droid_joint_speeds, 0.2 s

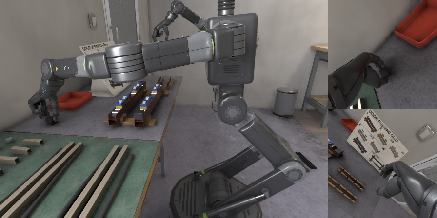R joints 109 96 -71 122 96 -84 18, 347 -402 1106, 0 0 -100, 98 17 0, 40, tips 15 19 125, 24 74 126, 6 74 126, -10 40 66, -21 39 60. L joints 87 37 -92 60 78 -47 17, 683 271 879, -1 1 -100, -98 18 1, 26, tips 15 -26 124, 23 -67 125, 6 -67 125, -10 -40 64, -21 -39 57. Torso joints 267. Base. Camera 125 901 1196, 15 -91 -38, -99 -15 -3

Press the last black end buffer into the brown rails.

[0.00, 0.00, 0.00, 0.00, 0.00, 0.00, 0.00, 0.58, 0.000, 0.000, 0.000, 0.000, 0.000, 0.000, 0.000, 0.000, 0.000, 0.000, 0.000, 0.000, 0.000, 0.000, 0.000, 0.13, 0.22, -0.01, 0.45, -0.16, -0.15, 0.29, 0.88, 0.000, 0.000, 0.000, 0.000, 0.006, -0.002, 0.002, 0.005, -0.004, 0.000, 0.000, -0.009, 0.002, 0.000, -0.011, 0.000, 0.000, 0.000, 0.00]
